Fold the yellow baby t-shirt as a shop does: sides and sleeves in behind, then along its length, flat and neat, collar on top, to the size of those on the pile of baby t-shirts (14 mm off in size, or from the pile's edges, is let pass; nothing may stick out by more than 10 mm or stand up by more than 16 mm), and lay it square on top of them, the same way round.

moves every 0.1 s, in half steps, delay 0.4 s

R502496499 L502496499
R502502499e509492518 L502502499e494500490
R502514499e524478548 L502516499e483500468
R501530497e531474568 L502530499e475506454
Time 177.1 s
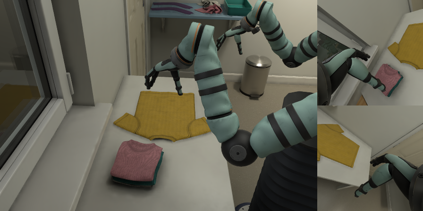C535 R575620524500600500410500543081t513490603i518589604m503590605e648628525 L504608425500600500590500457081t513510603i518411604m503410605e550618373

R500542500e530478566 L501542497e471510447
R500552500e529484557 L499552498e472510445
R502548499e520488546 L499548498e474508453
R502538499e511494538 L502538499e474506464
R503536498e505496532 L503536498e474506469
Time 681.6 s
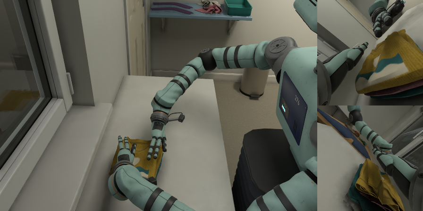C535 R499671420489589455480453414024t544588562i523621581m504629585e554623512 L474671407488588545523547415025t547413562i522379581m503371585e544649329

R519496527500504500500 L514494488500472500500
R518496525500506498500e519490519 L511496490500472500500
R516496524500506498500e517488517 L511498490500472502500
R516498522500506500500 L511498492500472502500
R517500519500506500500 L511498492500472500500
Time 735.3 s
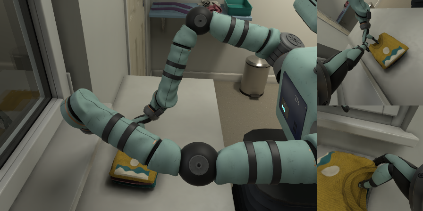C535 R477671432490582443402503522056t514509606i517576607m503580605e534572474 L461639392497599483482483403025t547413562i522380581m503371585e521607350

Ri500497500m500495500
Ri500497500m500495500
Rt499501500i500497500m500496500
R502496500t499501500m500496500
R498496500t500499500i501500500m500499500
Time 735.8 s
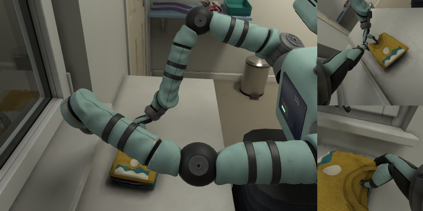C535 R477671432490582444402503522044t514515604i517570606m504573605e534572474 L461639392497599483482483403025t547413562i522380581m503371585e521607349

R494498501500500498500t500496501
R492498503t500491500i500505500m500504500
R490498504500500498500t500490500i500505500m500505500
R488498502500500498500t500494500m500503500
R490498502499500496500t500495500i500503500m500503500
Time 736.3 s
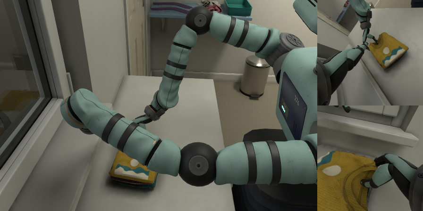C535 R477671432490582443402503522042t513514604i518568606m504569605e534572474 L461639392497599483482483403025t547413562i522380581m503371585e521607349

R490498502t500495500i500505500m500504500
R492496501500500498500t500494500i500506500m500504500
R494494503i500505500m500505500
R496492503t500492500i500508500m500509500
R500488502t500489498i500511498m500512500
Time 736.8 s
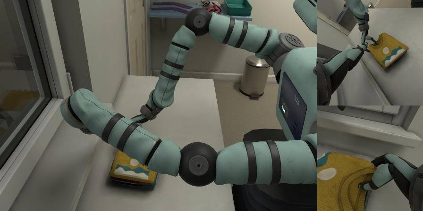C535 R474671433493582443403506522056t513505605i518573606m504574605e533574476 L461639392497599483482483403025t547413562i522380581m503371585e521607349

R502482502500498500500
R504476499504492499500t500495499
R504470497510486498500i500502500
R506466497512484500500
R510464498514482502500
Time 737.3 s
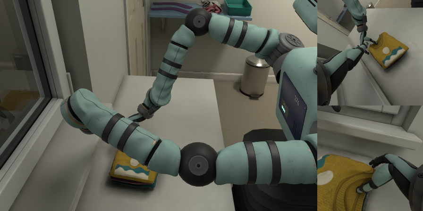C535 R472669433494582443402507521081t513492603i518587604m503588605e534573477 L461639392497599483482483403025t547413562i522380581m503371585e521607349

R514464502513484504500
R517466507511486506500
R513474508507490505500
R507488503502494502500
hold
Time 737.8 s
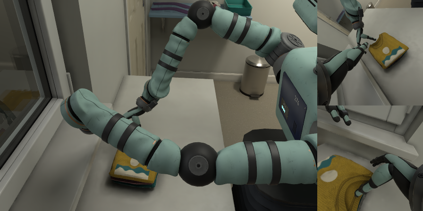C535 R474662433500587451401505509081t513489603i518589604m503589605e537565476 L461639392497599483482483403025t547413562i522380581m503371585e521607349

hold
R504496499500500502500
R507494505503498504500 L509496494502496500500
R512492510503494506500 L513498490504492499500
R516490513503492506500 L516498487506490499500
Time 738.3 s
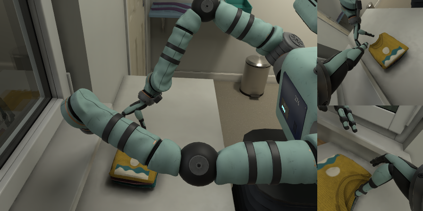C535 R475659435501589455400502502081t513490603i518589604m503589605e538562477 L461639392497598483482483403025t547413562i522380581m503371585e521607349

R517490515503492508500 L518498485508490499500
R519490519504490510500 L519500483508488499500
R522488521504490512500e510502537 L519500481508484499500
R526488522506488511500e513502542 L523500478510484498500
R528488524506488513500e515502542 L525500478510484500500
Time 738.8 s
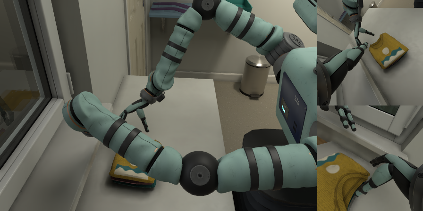C535 R478657437499590457400498498081t513490603i518589604m503589605e540560480 L464639390498599486488486402025t547413562i522380581m503371585e522612343

R530488523505488515500 L524502476510482500500
R530488523505486515500 L524500476512480500500
R532490523505486515500e520508549 L526500475512480500500
R534492525505486517500e523512555 L528502473512480500500
R536494524505486519500e523516551 L528502473512478502500
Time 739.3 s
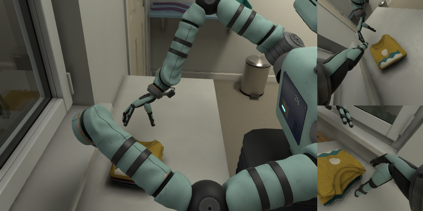C535 R484655444492592461402485486081t513490603i518589604m503589605e544559491 L469640384500600495504495400025t547413562i522380581m503371585e527622330

R538498522505486519500e525520553 L528502473512478502500
R540498520503488520500e530528560 L530502471512478502500
R540498520501488520500e532536560 L530502471512478502500
R539498518502488522500e536538561 L530502471513478504500
R539498518502488522500e540540558 L530502473513478504500
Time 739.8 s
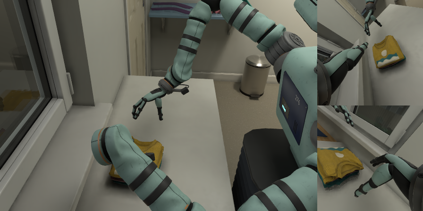C535 R493654451481591464409470472081t513490603i518589604m503589605e551561504 L476641377498600507524507403025t547413562i522380581m503371585e536631317

R541498517502490522500e544542556 L528502473511478504500e543526467
R541498515499492520500e545544551 L528502473511478504500
R539498514499492520500e546540547 L528500475511480504500
R538498512499492520500e543544538 L526502475509482507500
R536498510499492518500e544538535 L524502476509482507500
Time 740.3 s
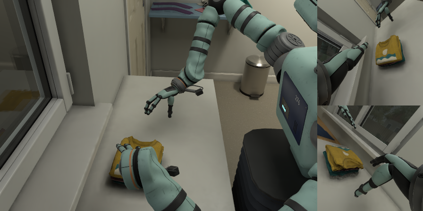C535 R502654455468587464419455463081t513490603i518589604m503589605e562571520 L483642370492598517542519411025t547413562i522380581m503371585e548641306

R536498510497494519500e539534528 L523502478509482505500
R534500509497496517500e532530521 L521502480507484505500
R532500507496496515500 L521502482505486505500
R527500506498496514500 L520502485505488505500
R525498504498496512500 L516500485505488503500
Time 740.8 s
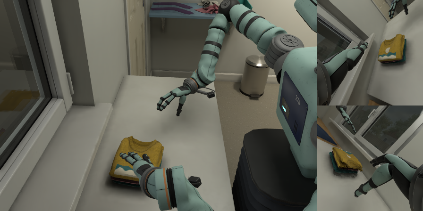C535 R512653459454580461432440458081t513490603i518589604m503589605e575581531 L490643364483596524556529423025t547413562i522380581m503371585e561648301

R521498503498498511500 L514500488505490503500
R518498501497498509500 L513498490505492503500
R512498500 L509498492502494502500
R504498499498500502500
hold
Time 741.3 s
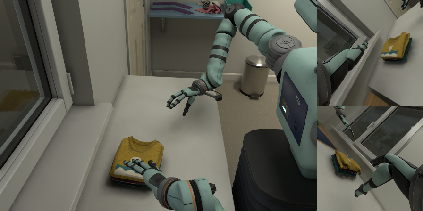C535 R519654461445572458442431457081t513490603i518589604m503589605e580585534 L494644359475593526564536432025t547413562i522380581m503371585e570653300

hold
R502496500
hold
L500496500
hold
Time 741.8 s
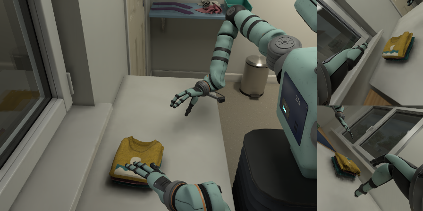C535 R521654461443570456445428458081t513490603i518589604m503589605e581586534 L495644358473593527566538435025t547413562i522380581m503371585e572654299

L500498500
hold
hold
hold
hold
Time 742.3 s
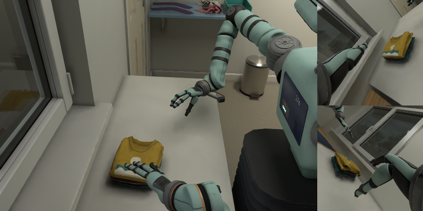C535 R521654461443570456445428458081t513490603i518589604m503589605e581586534 L495644358473593527566538435025t547413562i522380581m503371585e572653300

hold
hold
hold
hold
hold
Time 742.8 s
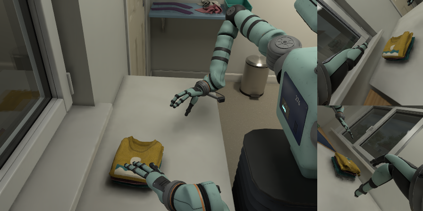C535 R521654461443570456445428458081t513490603i518589604m503589605e581586534 L495644358473593527566538435025t547413562i522380581m503371585e572653300

hold
hold
hold
hold
hold
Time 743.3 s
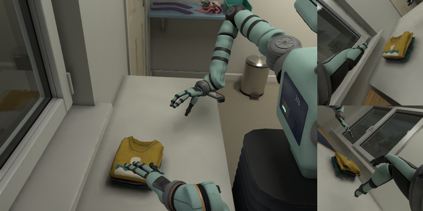C535 R521654461443570456445428458081t513490603i518589604m503589605e581586534 L495644358473593527566538435025t547413562i522380581m503371585e572653300

done
